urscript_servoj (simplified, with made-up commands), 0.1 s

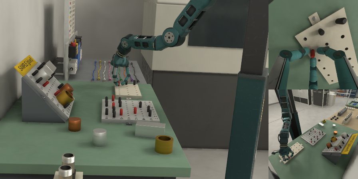R joints 12 28 59 -17 -49 -153, 578 -130 37, 0 0 -100, -85 53 0, 24, tips 0 -20 152, 17 10 152, -18 10 152. Torso joints 811. Base. Camera -238 1686 499, 36 -90 -24, -92 -38 6
servoj([0.2076, 0.4800, 1.0264, -0.2991, -0.8615, -2.6672])
rq_move(214)
set_thumb([0.000, -0.020, 0.152])
set_index([0.017, 0.010, 0.152])
set_middle([-0.018, 0.010, 0.152])
set_torso([0.811])
set_base([0.000, 0.000, 0.0000])

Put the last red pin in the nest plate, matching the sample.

servoj([0.2062, 0.4777, 1.0299, -0.3011, -0.8617, -2.6656])
rq_move(219)
set_thumb([0.000, -0.018, 0.152])
set_index([0.015, 0.009, 0.152])
set_middle([-0.016, 0.009, 0.152])
set_base([0.000, 0.000, -0.0004])
